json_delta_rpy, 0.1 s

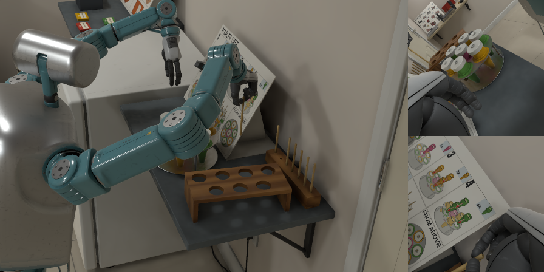R 671 -147 221, 8 2 -100, 94 34 8, 0, tips 18 35 106, 19 53 107, 6 44 69. L 629 246 133, 0 0 -100, 18 98 0, 54, tips 15 -12 124, 22 -81 125, 4 -81 125. Base. Camera -169 -1404 1055, 42 74 -53, 88 -48 3

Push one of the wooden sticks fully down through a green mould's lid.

{"right": {"position": {"x": -19.1, "y": 11.8, "z": 5.4}}}
